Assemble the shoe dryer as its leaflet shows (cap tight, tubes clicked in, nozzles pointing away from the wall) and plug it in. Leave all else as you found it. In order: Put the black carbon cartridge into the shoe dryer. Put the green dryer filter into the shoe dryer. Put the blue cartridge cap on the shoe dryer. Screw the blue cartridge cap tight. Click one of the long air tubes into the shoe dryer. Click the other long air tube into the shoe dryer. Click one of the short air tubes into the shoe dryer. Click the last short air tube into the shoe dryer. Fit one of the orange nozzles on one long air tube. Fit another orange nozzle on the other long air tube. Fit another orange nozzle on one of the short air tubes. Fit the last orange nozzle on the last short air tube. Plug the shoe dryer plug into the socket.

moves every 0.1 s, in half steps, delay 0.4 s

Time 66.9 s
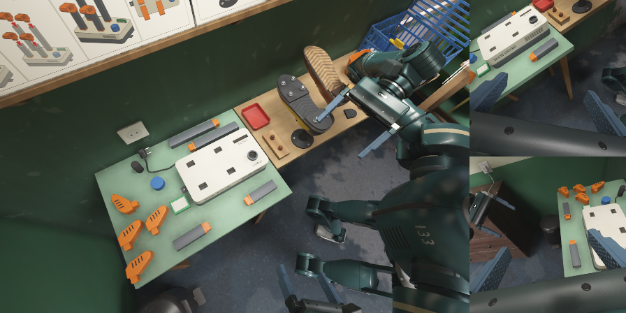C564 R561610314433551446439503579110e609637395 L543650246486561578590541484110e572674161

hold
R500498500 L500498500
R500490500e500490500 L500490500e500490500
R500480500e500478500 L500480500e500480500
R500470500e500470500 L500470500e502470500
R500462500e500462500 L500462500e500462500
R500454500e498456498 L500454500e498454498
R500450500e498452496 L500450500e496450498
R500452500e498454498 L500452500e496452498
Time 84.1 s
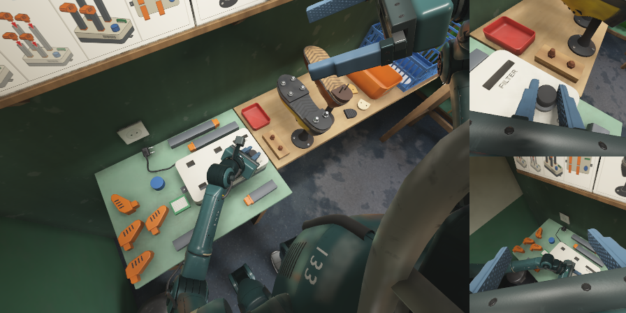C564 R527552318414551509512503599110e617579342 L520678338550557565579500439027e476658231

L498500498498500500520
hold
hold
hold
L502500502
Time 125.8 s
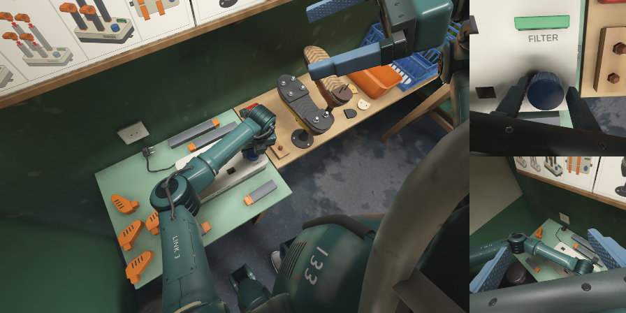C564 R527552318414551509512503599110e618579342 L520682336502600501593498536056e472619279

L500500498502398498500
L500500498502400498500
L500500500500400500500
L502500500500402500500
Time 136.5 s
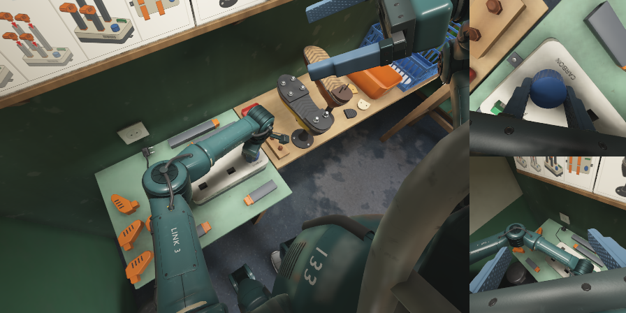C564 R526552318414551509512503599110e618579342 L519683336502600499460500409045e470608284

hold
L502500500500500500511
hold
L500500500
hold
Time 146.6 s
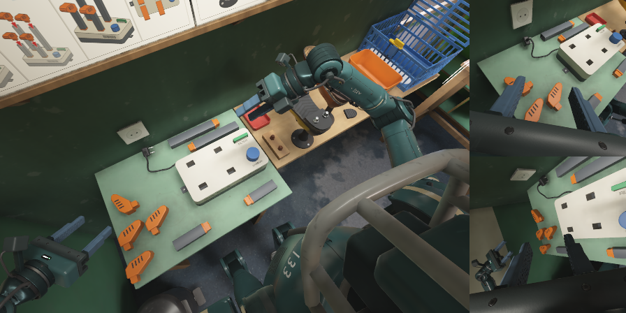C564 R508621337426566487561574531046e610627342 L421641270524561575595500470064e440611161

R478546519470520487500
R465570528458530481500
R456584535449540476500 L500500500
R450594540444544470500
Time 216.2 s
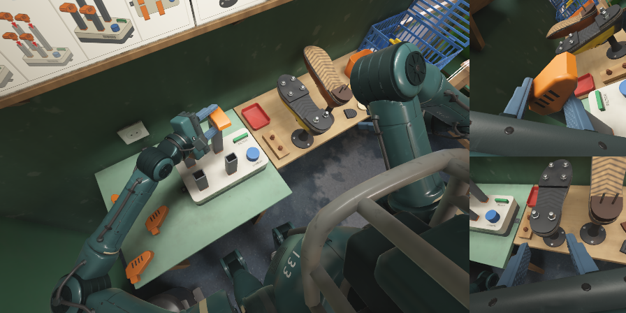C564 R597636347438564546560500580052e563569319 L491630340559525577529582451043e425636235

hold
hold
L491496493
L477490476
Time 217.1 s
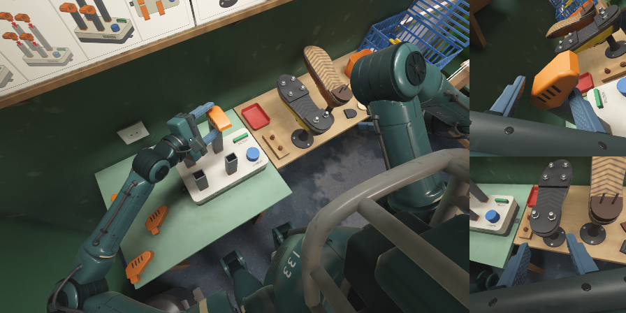C564 R597636347438564546560500580052e563569319 L489629337559526576529582450063e424635232

L502434496563494557500
L505438493565494559500
L511442489565496559500
L518448484563498559500e500500496
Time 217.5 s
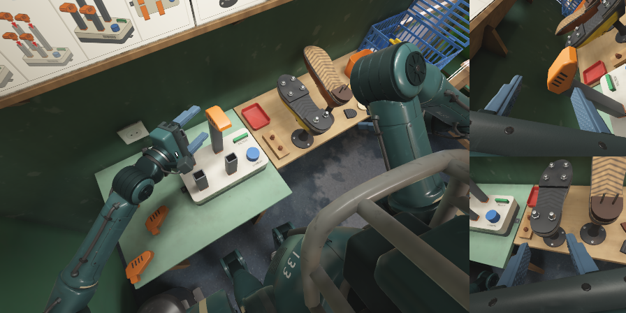C564 R597636347438564546560500580052e563569319 L481620328552519583512595470071e421631220

L526454479563500559500
L531462474561504561500
L535470472559506562500
L541478469559510562500
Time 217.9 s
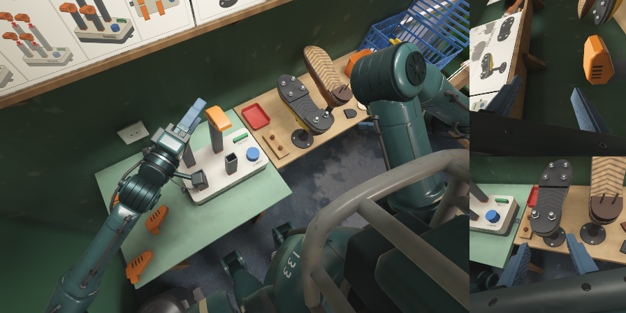C564 R597636347438564546560500580052e563569319 L483605327545495589463590524071e421631218

L544490465557512562500
L542502463555514562500
L540516459553518560500
L537528457551520561500
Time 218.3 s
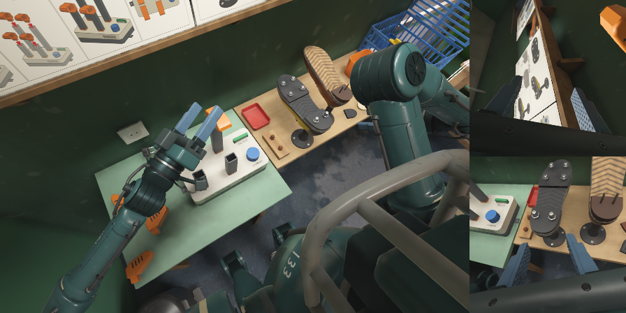C564 R597636347438564546560500580052e563569319 L490596321555478580432545559071e420626217

L537540457549522559500
L533548458547524559500
L527556457545526557500
L519564458541528556500
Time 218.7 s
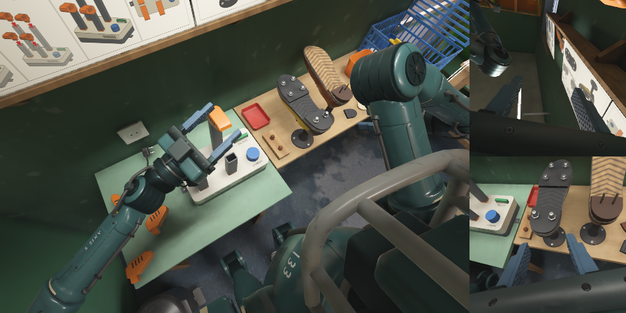C564 R597636347438564546560500580052e563569319 L499597313575478562434483573071e419617216

L508570461537530556500
L498574462535532556500
L488578463532532555500
L476584465530534553500
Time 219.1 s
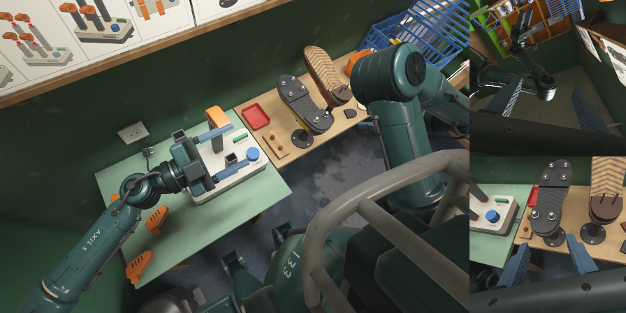C564 R597636347438564546560500580052e563569319 L506608303591496541466434567071e419614216

L466586466526536553500
L456586469522536554500
L446584472518538552500
L435582475516538552500e501484510
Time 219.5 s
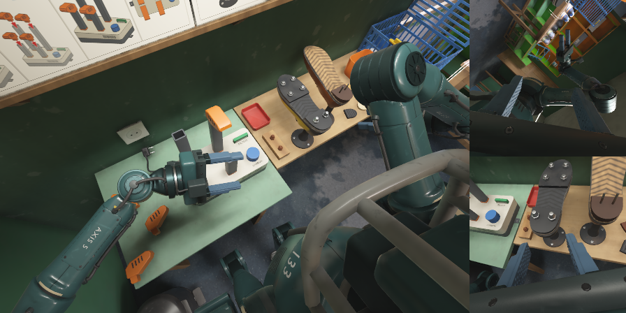C564 R597636347438564546560500580052e563569319 L505624295594527521513414549071e419612217

L425576478512538553500
L415570482508538551500
L406566485504538552500
L396560488502538552500
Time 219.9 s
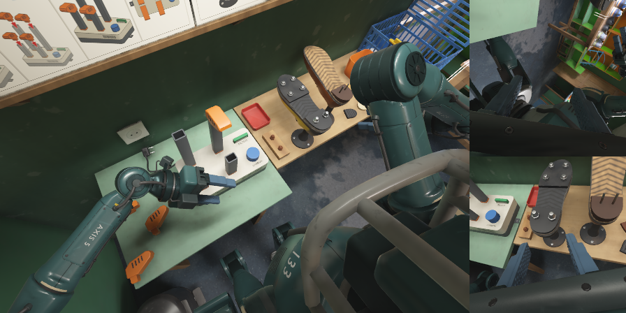C564 R597636347438564546560500580052e563569319 L495643288580560503557422524071e419610219

L388554493498536551500
L385550495496534549500
L385548495495534547500e502494514
L393550496495532545500e501496512
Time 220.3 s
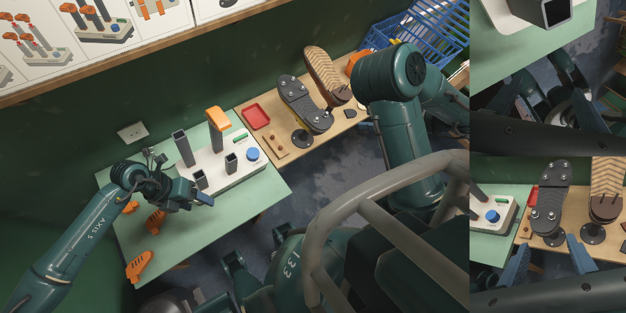C564 R597636347438564546560500580052e563569319 L475659284550586488586449498071e420608222

L409550496496526539500e501502510
L433550498497520529500e501508508
L465548496500510516500
L490538497
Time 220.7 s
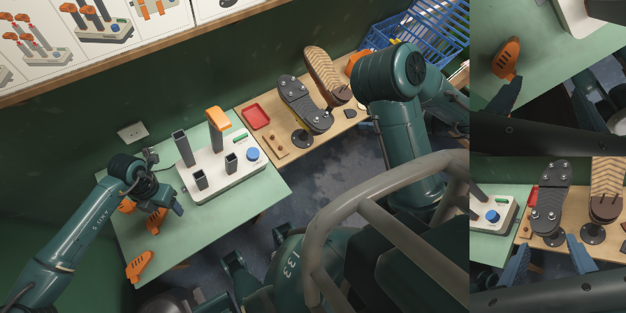C564 R597636347438564546560500580052e563568319 L450670282512597478595482474071e420607225

L500520498500500500500
hold
hold
hold
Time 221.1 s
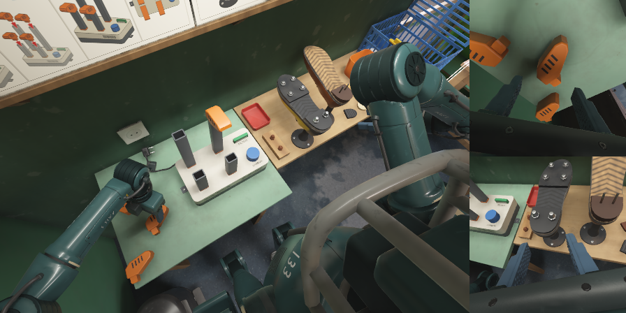C564 R597636347438564546560500580052e563569319 L439680282493597476593498462071e420609226

L502518500
L504536498
L502546496500498502500
L500548496
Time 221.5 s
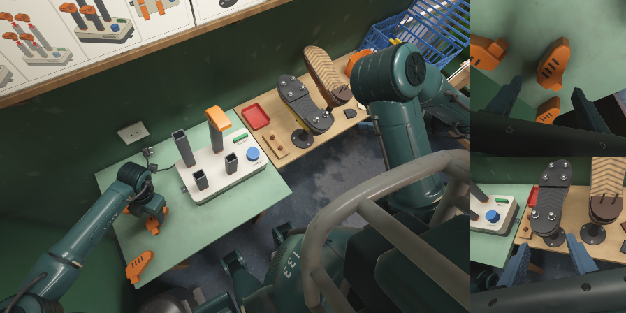C564 R597636347438564546560500580052e563569319 L439683281492597476593498462071e420610226

L500544496
L500538496
L500530496
L500522496
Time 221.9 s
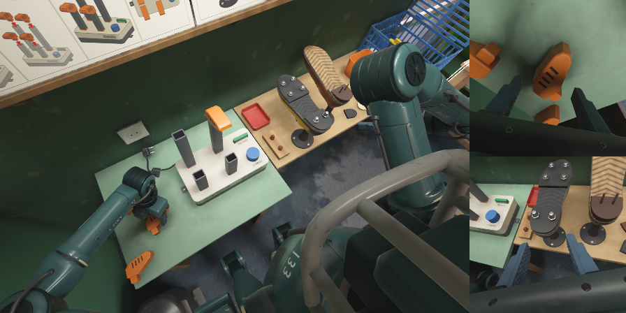C564 R597636347438564546560500580052e563569319 L439692280492597476593499463071e420613228

L500512500
L500504500
hold
L500498500502500500460
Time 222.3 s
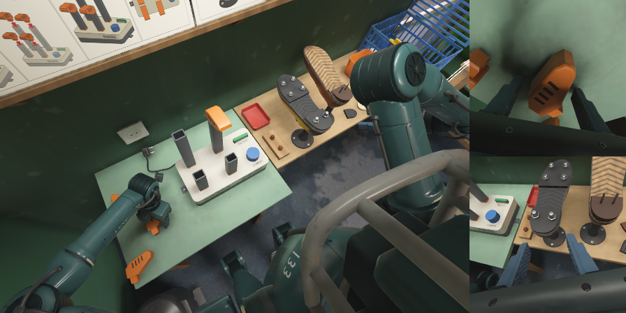C564 R597636347438564546560500580052e563569319 L439698280492597476593499463071e420616228

hold
L500500500
hold
hold
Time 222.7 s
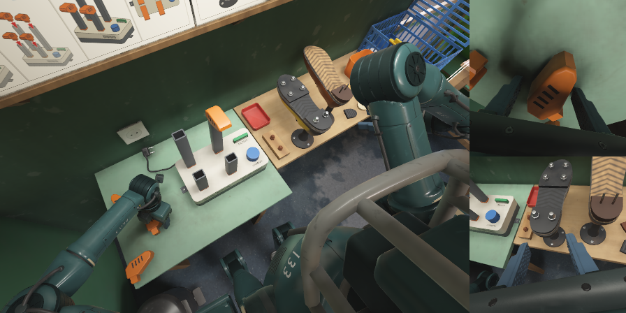C564 R597636347438564546560500580052e563569319 L439699279492597477593499463069e420616228

hold
hold
hold
L500476500
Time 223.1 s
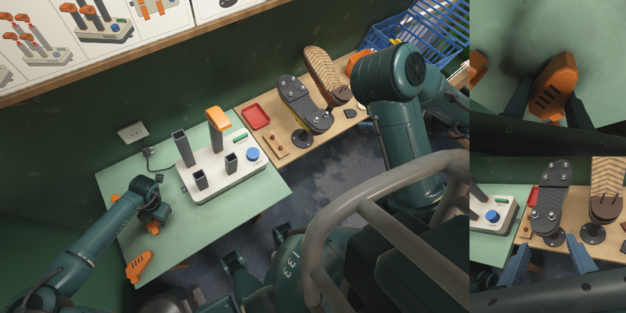C564 R597636347438564546560500580052e563569319 L439699280492597477593499463044e420616228

L500448500
L501428506504504500500e498470484
L503420512510508497500e497464474
L511418527525518493500
L521420542539530491500
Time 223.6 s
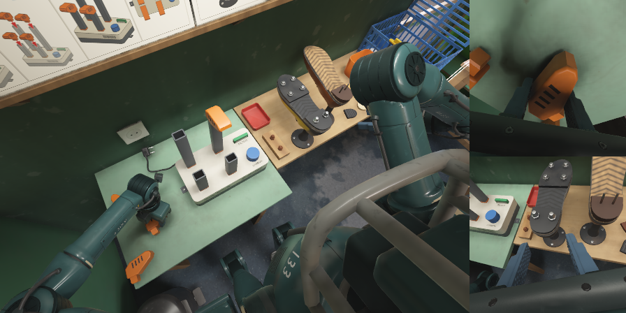C564 R597636347438564546560500580052e563569319 L439696280492597477593499463044e420616227

L526424551545536491500
L526428553549536488500
L528430553549536488500
L530428553549538488500
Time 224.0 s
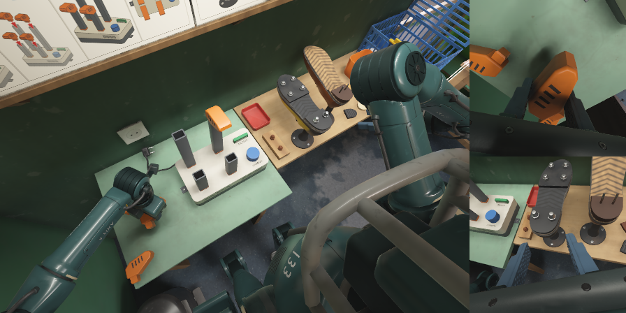C564 R597636347438564546560500580052e563569319 L441676285494600497587504451044e419608218

L532428553551538488500
L530428553551536488500
L532426551549536488500
L532424551549538488500
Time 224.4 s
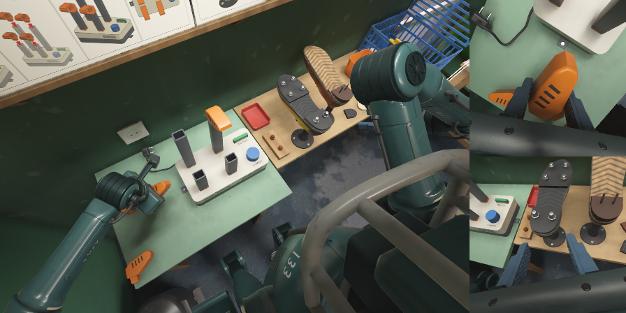C564 R597636347438564546560500580052e563569319 L447660297506594534571519433044e420608209

L534424548551538488500
L534422546551538488500e500504500
L535422544551538488500e499502510
L535422544551538490500
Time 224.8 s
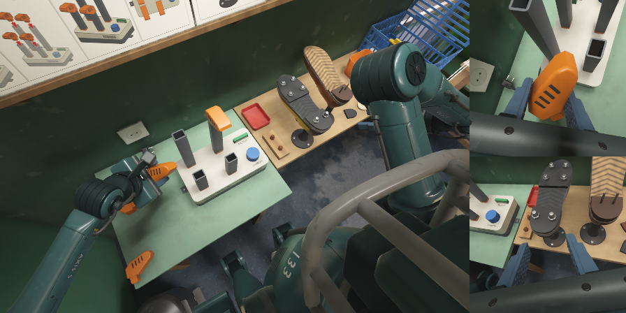C564 R597636347438564546560500580052e563569319 L453645307524577559557538427044e420609204

L535422542551538490500
L535426538549538488500
L530456533543532491500
L523490524533524492500
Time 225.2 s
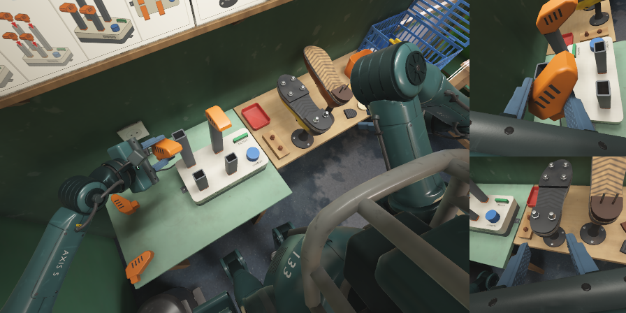C564 R597636347438564546560500580052e563569319 L461626319551543574540565435044e420611206

L513518511518514496500
L504532502
L502522500
L500508500500500500500
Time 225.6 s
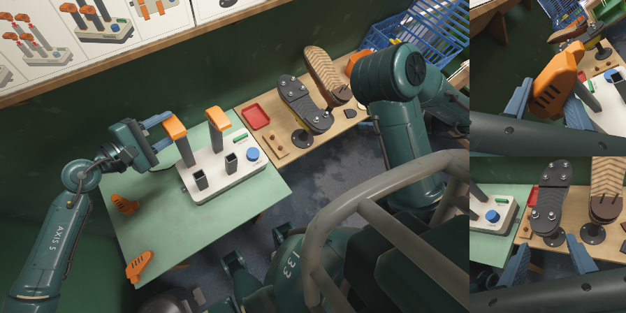C564 R597636347438564546560500580052e563569319 L466616326568519571532580449044e419616213

hold
hold
hold
L502504500502500500500
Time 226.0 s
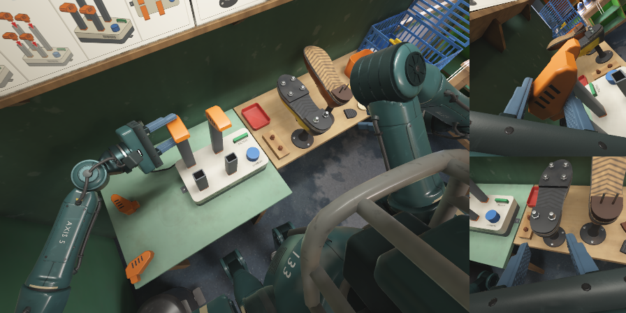C564 R597636347438564546560500580052e563569319 L467620327571514569531582451044e419621216

L502506498
L502506498502498500500
L502506500502498500500
L502508500
L502510500
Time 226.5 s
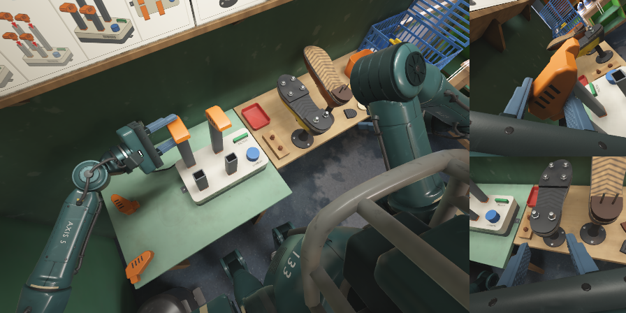C564 R597636347438564546560500580052e563569319 L468621326571514569531582452044e419621215

L502510500
L500510500
L500510500
L500510500
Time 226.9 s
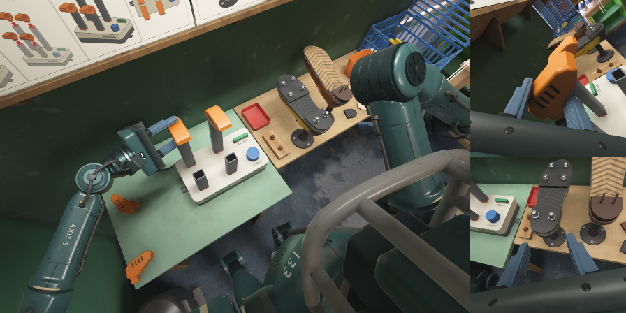C564 R597636347438564546560500580052e563569319 L468623326570513570531583453044e420622215

L500512498
L500512498
L500512498
L500512498
